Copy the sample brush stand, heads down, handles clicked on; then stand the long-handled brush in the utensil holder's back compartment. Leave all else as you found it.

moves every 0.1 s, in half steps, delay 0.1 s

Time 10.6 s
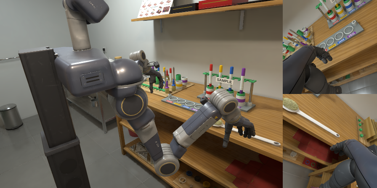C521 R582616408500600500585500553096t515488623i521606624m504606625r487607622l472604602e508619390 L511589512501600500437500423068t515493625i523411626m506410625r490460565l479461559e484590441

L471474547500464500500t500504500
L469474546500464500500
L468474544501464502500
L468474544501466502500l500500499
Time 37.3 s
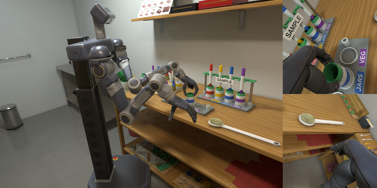C521 R539616458500600500600500491096t515488623i521606624m504606625r487607622l472604602e469620488 L575623557501600499402501517043t515482624i524424625m506424625r490458556l478458551e478596547

hold
hold
L497500505
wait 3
L499498503t500491498i500505499m500504499
Lt500501500i500501500m500501500
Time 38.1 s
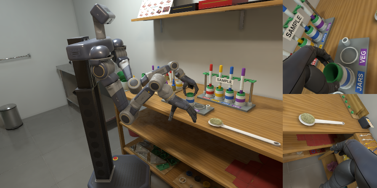C521 R539616458500600500600500491096t515488623i521606624m504606625r487607622l472604602e469620488 L575623558501600499402501517044t515483624i524424625m507424625r490458556l478458551e478596547

L498496501t500501500i500498500m500498500
Lt500502500i500497500m500497500
Lt500503500i500496500m500496500
L499492503t500507500i500493500m500493500r500501502l500501501
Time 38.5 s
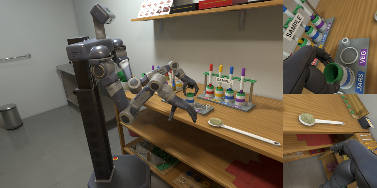C521 R539616458500600500600500491096t515488623i521606624m504606625r487607622l472604602e469620488 L575623557501600499402501517050t515486624i524421625m507421625r490458556l478458551e478596547

L499474503t500507500i500493500m500493500l500502505
L497458509r500501506l500501504
L491452537500496500500t500502500r500501504l501502504
L485456570500492500500l501501504e523484501
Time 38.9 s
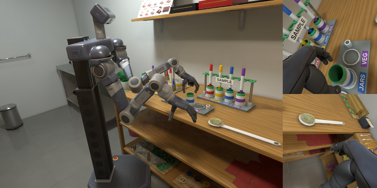C521 R539616458500600500600500491096t515488623i521606624m504606625r487607622l472604602e469620488 L574616561501600499401501516063t515492624i524414625m507414625r490460561l478460555e481593546

L481466590500486500500r500500502l501501504e525488505
L479474597500478500500r500500502e524494509
L478480600501474502500r500500502e525496513
L478480600501472502500r500500502e528494514
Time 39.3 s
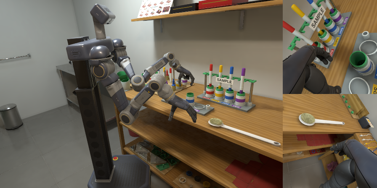C521 R539616458500600500600500491096t515488623i521606624m504606625r487607622l472604602e469620488 L570609581501600499400501501063t515493624i524414625m507414625r490460564l479461559e486591547

L479480599500472500500r500500502e530492515
L479480599502472499500e533492519
L479480597503472501500e536490522
L479480597501472502500e540488525
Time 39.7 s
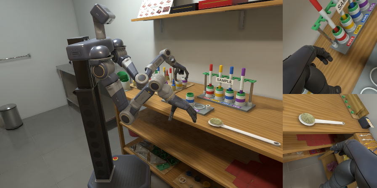C521 R539616458500600500600500491096t515488623i521606624m504606625r487607622l472604602e469620488 L566605603501600500402501480063t515493624i524414625m507414625r490460566l479461559e493589551

L479480599500470500500e543486530
L478482600500470500500e544484532
L479486597500474500500e543484536
L479492597500476500500
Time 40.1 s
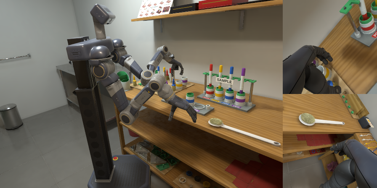C521 R539616458500600500600500491096t515488623i521606624m504606625r487607622l472604602e470620488 L562602624500600500409500459063t515493624i524414625m507414625r490460566l479461559e503586558

L481506590503480501500
L483522577503488501500
L488534548500494500500
L494536521
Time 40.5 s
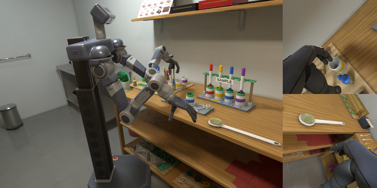C521 R539616459500600500600500491096t515488623i521606624m504606625r487607622l472604602e470620488 L559606640500600500413500450063t515493624i524414625m507414625r490460566l479461559e508587567

L497522505
hold
hold
hold
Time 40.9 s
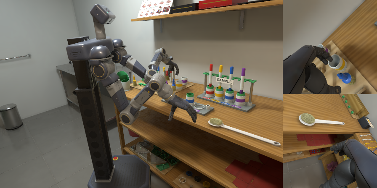C521 R539616458500600500600500491096t515488623i521606624m504606625r487607622l472604602e470620488 L559609641500600500414500450063t515493624i524414625m507414625r490460566l479461559e507589567

hold
hold
L497500499
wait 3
L498518501t500491500i500509500m500508500e494504496
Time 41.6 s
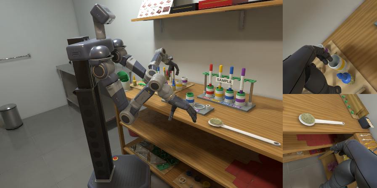C521 R539616458500600500600500491096t515488623i521606624m504606625r487607622l472604602e470620488 L559609641500600500414500450063t515493624i524414625m507414625r490460566l479461559e506589567

L498538501t500488500i500513500m500512500
L498550501t500488500i500512500m500512500
L498550501t500491500i500505500m500505500
L498542501t500497500i500503500m500504500
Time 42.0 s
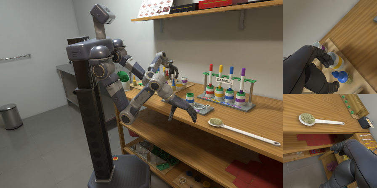C521 R539616458500600500600500491096t515488623i521606624m504606625r487607622l472604602e469620488 L559619641500600500413500450037t515480624i524428625m507427625r490460566l479461559e503594566

L498530501t500497500
L498516501i499503500m500503500
Li500501500m500501500
hold
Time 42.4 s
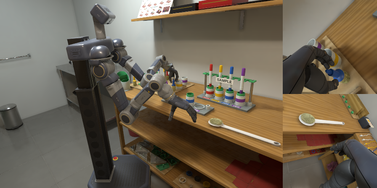C521 R539616458500600500600500491096t515488623i521606624m504606625r487607622l472604602e469620488 L559623641500600500413500450032t515477624i524430625m507430625r490460566l479461559e501596566

hold
Lt500495500i500505500m500505500
hold
Lt500495500i500505500m500505500
Lt500495500i500505500m500505500
Lt500496500i500505500m500505500
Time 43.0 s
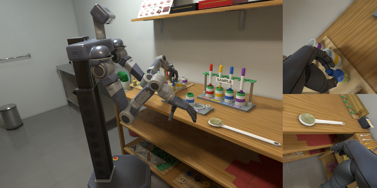C521 R539616458500600500600500491096t515488623i521606624m504606625r487607622l472604602e469620488 L559623641500600500414500450021t515472624i524435625m507435625r490460566l479461559e501596566

Lt500496500i500505500m500505500
Lt500495500i500505500m500505500
Lt500497500i500505500m500503500
Lt500498500i499502500
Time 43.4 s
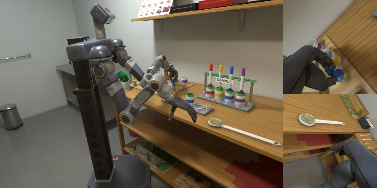C521 R539616458500600500600500491096t515488623i521606624m504606625r487607622l472604602e469620488 L559623641500600500414500450012t515468625i524441626m507440626r490460566l479461559e501596566

Lt501491497i499503498m499504498r500500499
Lt501483494i498507497m499508496r500500497l500499498
Ll501500497
L500488494t501486496r500500497l501499497
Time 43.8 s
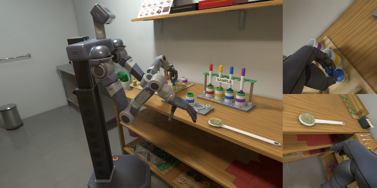C521 R539616458500600500600500491096t515488623i521606624m504606625r487607622l472604602e469620488 L559623641500600500414500450010t516466624i524442625m506441625r490460564l479461558e501596566

L502466480500502500500r500500497l501499497
L507452456500506500500r500500497e502478474
L512452427500514500500m500507497r500500497l500500498e490478461
L517456408501524497500e480484458
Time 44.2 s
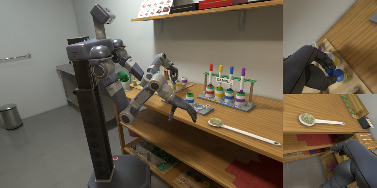C521 R539616459500600500600500491096t515488623i521606624m504606625r487607622l472604602e469620488 L561616634500600500412500453010t516466624i524442625m506441625r490460560l479460555e500592561

L518460400500532500500r500499497l500500498
L517462398500536500500
L518464400500536500500
L518464400498536501500t500486495r499499499l500499499e488480470
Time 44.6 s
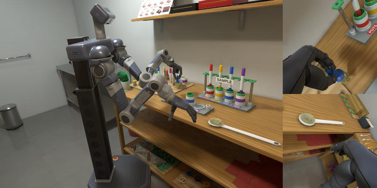C521 R539616458500600500600500491096t515488623i521606624m504606625r487607622l472604602e469620488 L565607612500600501403501475010t516466624i524442625m506441625r490459557l479460552e495590554

L518464400498538501500e491474471
L518462400500538500500r500499499l500499499e492476475
L518462400500536500500r500498499l500499499e493476477
L518464400498536501500e495474478
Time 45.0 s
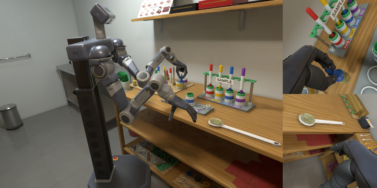C521 R539616458500600500600500491096t515488623i521606624m504606625r487607622l472604602e469620488 L569599589500600501400500503010t515466624i524442625m506441625r490458556l478459551e493585548

L518466400498536501500e498474482
L518474400499534498500e494478483
L517484404499526498500e490482482
L512500420498516501500t500485495i499508497m500508496
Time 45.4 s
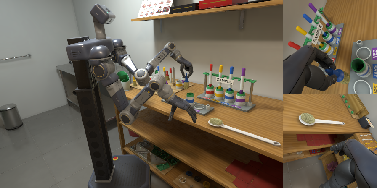C521 R539616458500600500600500491096t515488623i521606624m504606625r487607622l472604602e469620488 L573593567500600501404500529010t515466624i524442625m506441625r490457556l478458551e491580544

L507522451498508501500t500484494
L503526478t500483494i498509497m500509496
L500514494
Lt501482494
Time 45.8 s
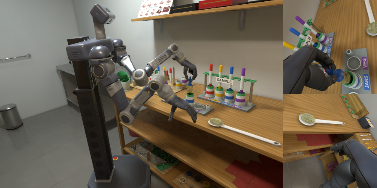C521 R539616458500600500600500491096t515488623i521606624m504606625r487607622l472604602e469620488 L575597556500600501406500534009t515466624i524442625m507441625r490457556l478458551e489582543

hold
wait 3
L497498505
hold
hold
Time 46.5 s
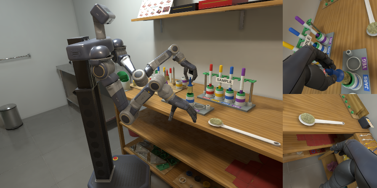C521 R539616458500600500600500491096t515488623i521606624m504606625r487607622l472604602e469620488 L575597557500600500406500534009t515466624i524442625m507441625r490457556l478458551e489582543

hold
L497506505499500498500
L498514507497500497500
L497518505
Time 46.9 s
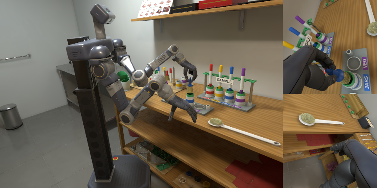C521 R539616458500600500600500491096t515488623i521606624m504606625r487607622l472604602e469620488 L575598557501600499406501534009t515466624i524442625m507441625r490457556l478458551e488583543

L499520503
L499528503
L499536503
L498542501
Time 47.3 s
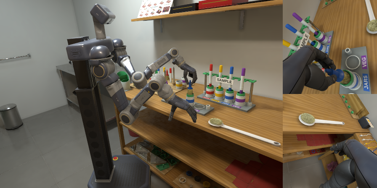C521 R539616458500600500600500491096t515488623i521606624m504606625r487607622l472604602e469620488 L575605557501600499406502534009t515466624i524442625m507441625r490457556l478458551e486587544

L498546501e485520505
L499548503e485520505
L497544503e487520506
L496534501
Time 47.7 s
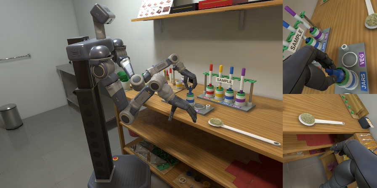C521 R539616458500600500600500491096t515488623i521606624m504606625r487607622l472604602e469620488 L575615557501600499406501534009t515466624i524442625m507441625r490457556l478458551e483591546

L498520501
L499510503
L499502503
hold
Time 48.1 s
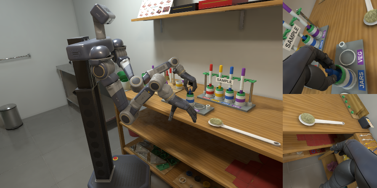C521 R539616458500600500600500491096t515488623i521606624m504606625r487607622l472604602e469620488 L575618557501600499406502534009t515466624i524442625m507441625r490457556l478458551e482593546

hold
Lt500491497i499505498m499505498
L499496503t500501500i500501500m500501500
Lt500501500i500498500m500498500
Lt500502500i500497500m501497500
Lt500503500i500496500m500496500
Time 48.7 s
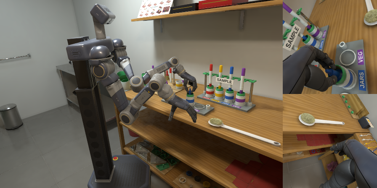C521 R539616458500600500600500491096t515488623i521606624m504606625r487607622l472604602e469620488 L575618557501600499406502534014t515468624i524440625m507439626r490457556l478458551e482593546

L498492501t500507500i500491500m500492500r500501502l500501501
L498472501t500515500i500484500m500485500r500503504l501503503
L498452507t500521500i500479500m500479500r500501505l500501504
L501444529t500521500i500479500m500479500r500501503l500501503
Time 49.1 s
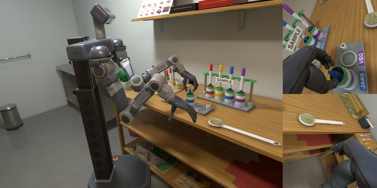C521 R539616458500600500600500491096t515488623i521606624m504606625r487607622l472604602e469620488 L575612558501600499406502534045t515483625i524423626m507423626r490459560l478460554e484591546

L505446555500498500500r500500502l500499504
L508466584500490500500r500500502e543478516
L510488602500484500500r500500502e541486523
L512500608500478500500r500500502l500500501e541492529
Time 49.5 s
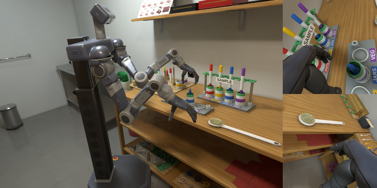C521 R539616458500600500600500491096t515488623i521606624m504606625r487607622l472604602e469620488 L577605574502600499404502528072t515497625i524410626m507410626r490459562l478460557e493586549

L512504608500472500500r500500502e538496532
L511504606500470500500r500500502e538496534
L511502606500468500500r500500502l501500501e539494536
L514502607500468500500e538492538
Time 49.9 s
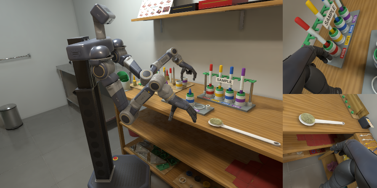C521 R539616458500600500600500491096t515488623i521606624m504606625r487607622l472604602e470620488 L580606597501600499400501506072t515497625i524410626m507410626r490459565l478460558e501585556

L514502607500468500500r500501501l501501501e537492543
L512504608502468499500e538490545
L511504606502470499500e536490545
L511502606500468500500e536488552
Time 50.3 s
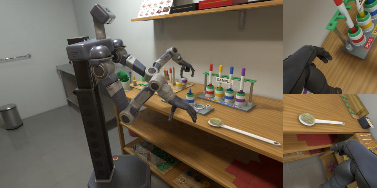C521 R539616458500600500600500491096t515488623i521606624m504606625r487607622l472604602e470620488 L584607621501600500402501482072t515497625i524410626m507410626r490460566l479461559e510583565

L511502606500468500500e534486554
L511504606500468500500e530486555
L511504606500468500500e530484560
L513502605502468499500e527484565
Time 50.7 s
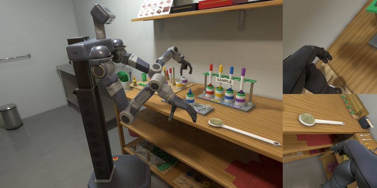C521 R539616458500600500600500491096t515488623i521606624m504606625r487607622l472604602e469620488 L587608644501600499409500458072t515497625i524410626m507409626r490460566l479461559e517579578

L513504605502470499500e524484568
L511506606502472499500e521482573
L510512604500474500500
L511524593500482500500
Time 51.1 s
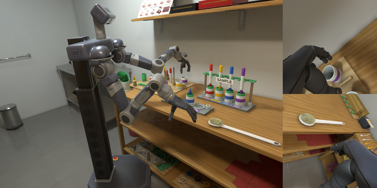C521 R539616459500600500600500491096t515488623i521606624m504606625r487607622l472604602e470620488 L590610667500600499420500440072t515497625i524410626m507409626r490460566l479461559e522575594

L509538579502488499500
L505544549
L500542519
L498526501
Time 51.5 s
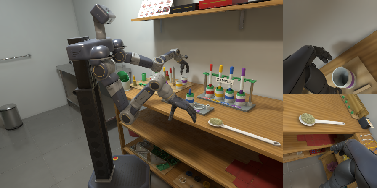C521 R539616459500600500600500491096t515488623i521606624m504606625r487607622l472604602e470620488 L592619679500600500423500436072t515497625i524410626m507409626r490460566l479461559e521576605

hold
hold
hold
hold
hold
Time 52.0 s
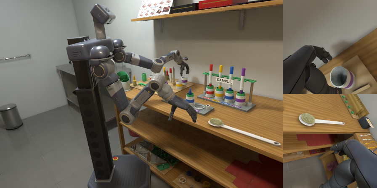C521 R539616459500600500600500491096t515488623i521606624m504606625r487607622l472604602e470620488 L592620679500600500423500436072t515497625i524410626m507409626r490460566l479461559e521577605

L497498497
hold
hold
L497498499
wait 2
L496522499
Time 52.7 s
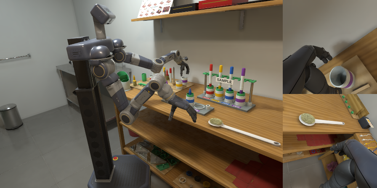C521 R539616459500600500600500491096t515488623i521606624m504606625r487607622l472604602e470620488 L592620678500600500423500436072t515497625i524410626m507409626r490460566l479461559e521577604

L496544499
L496548499e495514504
L497538499
L497522499
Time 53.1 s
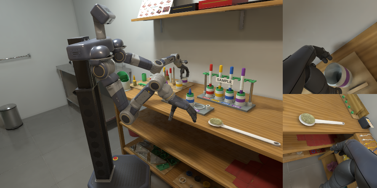C521 R539616459500600500600500491096t515488623i521606624m504606625r487607622l472604602e469620488 L592629678500600500423500436072t515497625i524410626m507409626r490460566l479461559e520581604

hold
hold
hold
Lt500492500i500508500m500508500
Lt500489500i500511500m500512500
